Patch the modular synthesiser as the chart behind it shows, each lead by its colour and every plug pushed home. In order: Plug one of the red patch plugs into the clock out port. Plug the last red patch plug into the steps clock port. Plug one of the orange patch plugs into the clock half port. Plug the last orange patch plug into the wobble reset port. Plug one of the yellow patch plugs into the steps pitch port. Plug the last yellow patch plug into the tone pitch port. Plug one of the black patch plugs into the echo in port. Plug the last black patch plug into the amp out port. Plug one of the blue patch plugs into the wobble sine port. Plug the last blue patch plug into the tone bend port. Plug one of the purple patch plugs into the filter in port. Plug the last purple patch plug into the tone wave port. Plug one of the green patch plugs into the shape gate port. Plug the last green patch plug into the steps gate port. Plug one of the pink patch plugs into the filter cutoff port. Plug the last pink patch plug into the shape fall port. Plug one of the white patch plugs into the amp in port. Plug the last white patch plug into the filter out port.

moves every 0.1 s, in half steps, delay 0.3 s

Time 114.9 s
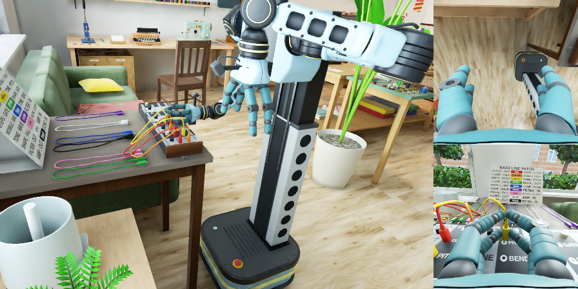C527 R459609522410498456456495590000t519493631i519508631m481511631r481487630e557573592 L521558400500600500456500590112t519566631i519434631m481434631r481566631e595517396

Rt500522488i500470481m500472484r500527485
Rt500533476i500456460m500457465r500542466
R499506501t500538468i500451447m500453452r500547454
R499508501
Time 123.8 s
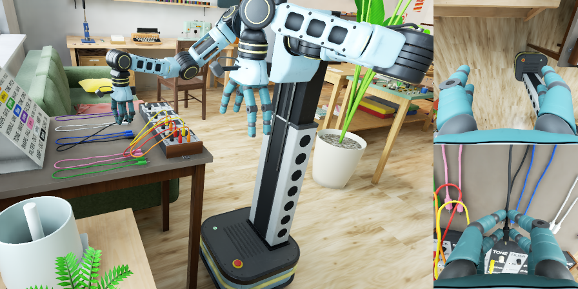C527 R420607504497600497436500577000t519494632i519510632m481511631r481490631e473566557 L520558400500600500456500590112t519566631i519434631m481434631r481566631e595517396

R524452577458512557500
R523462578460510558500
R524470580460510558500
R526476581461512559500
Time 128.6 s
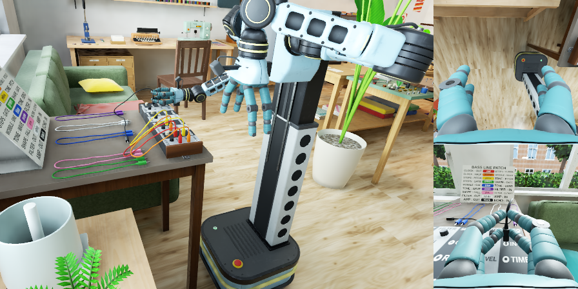C527 R436607572410499456456496590000t519494632i519510632m481511631r481490631e548567609 L520558400500600500456500590112t519566631i519434631m481434631r481566631e595517396

hold
R499496504499500501500
R499500504
R499506504
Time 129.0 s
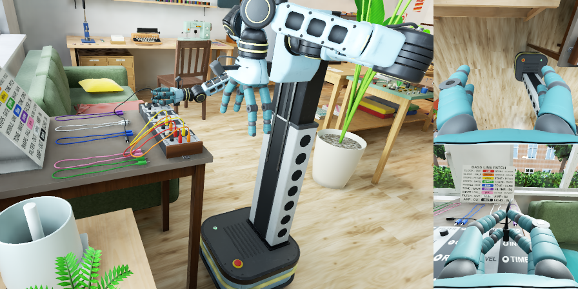C527 R436607572410499456456497590000t519494632i519510632m481511631r481490631e548567610 L520558400500600500456500590112t519566631i519434631m481434631r481566631e595517396

R500512503
R501512501
hold
R501500501
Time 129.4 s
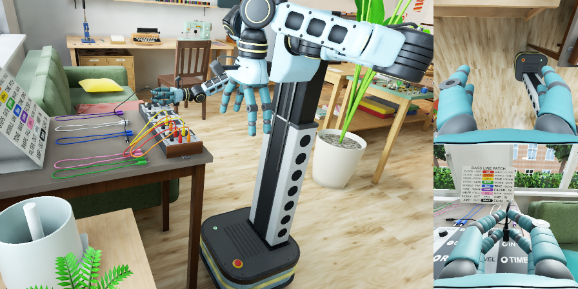C527 R435607572410498456456497590000t519494632i519510632m481511631r481490631e548567610 L520558400500600500456500590112t519566631i519434631m481434631r481566631e595517396

hold
hold
hold
hold
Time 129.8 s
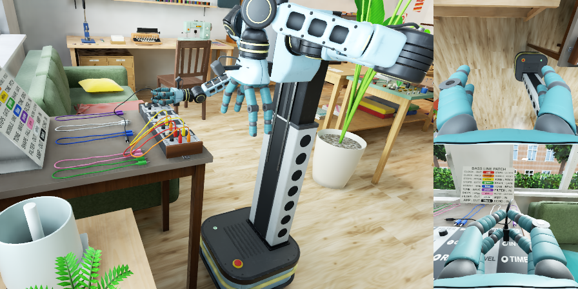C527 R436607572410498456456496590000t519494632i519510632m481511631r481490631e548567609 L521558400500600500456500590112t519566631i519434631m481434631r481566631e595517396

hold
hold
R499500501
R500496500501500499500
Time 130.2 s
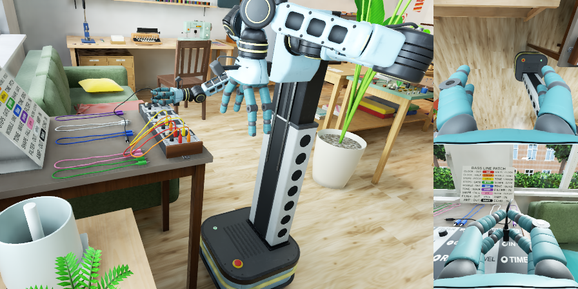C527 R435607572410498456456497590000t519494632i519510632m481511631r481490631e548567610 L520558400500600500456500590112t519566631i519434631m481434631r481566631e595517396

R501494501
R506494500
R507498498
R507504498
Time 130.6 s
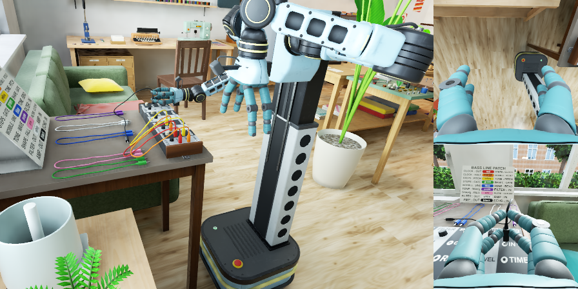C527 R435607572410499456456497590000t519494632i519510632m481511631r481490631e548567610 L520558400500600500456500590112t519566631i519434631m481434631r481566631e595517396

R503510500
R501512501
hold
R501510501
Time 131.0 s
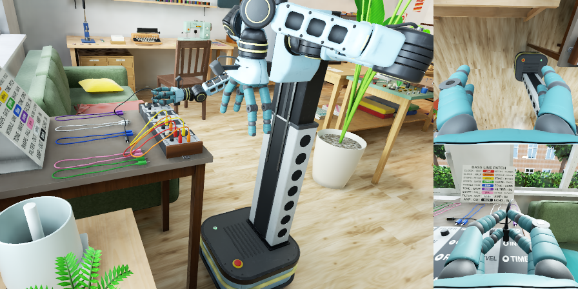C527 R436607572410499456456496590000t519494632i519510632m481511631r481490631e549566610 L520558400500600500456500590112t519566631i519434631m481434631r481566631e595517396

R499500501
hold
hold
hold
